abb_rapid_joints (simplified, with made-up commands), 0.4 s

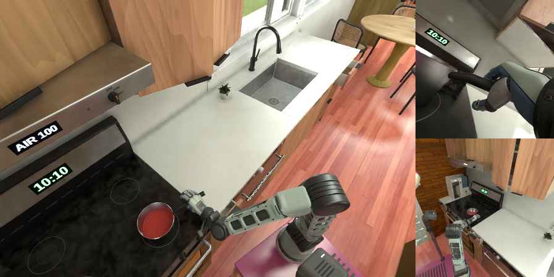R joints -82 5 -21 129 57 -60 -28, 654 363 998, 76 29 -59, 60 5 80, 44, tips 12 9 104, 18 64 105, 3 67 105, -11 70 103, -25 70 93. Camera 215 501 1946, 56 -35 -76, -55 -84 -2
MoveAbsJ [-81.8,5.5,-20.6,129.0,56.9,-59.7,-27.8], v10, fine, tool0;
g_MoveTo 43.5;
Set_thumb [11.5,9.2,104.5];
Set_index [17.5,64.1,105.3];
Set_middle [3.5,66.6,105.3];
Set_ring [-10.7,70.2,102.6];
Set_little [-24.6,69.9,92.6];

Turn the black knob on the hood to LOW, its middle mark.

MoveAbsJ [-83.6,0.4,-18.6,130.1,60.3,-61.2,-33.3], v150, fine, tool0;
g_MoveTo 53.0;
Set_thumb [11.9,6.2,104.4];
Set_index [17.5,72.1,105.3];
Set_middle [3.5,71.9,105.2];
Set_ring [-10.5,72.8,102.4];
Set_little [-23.6,73.9,91.6];
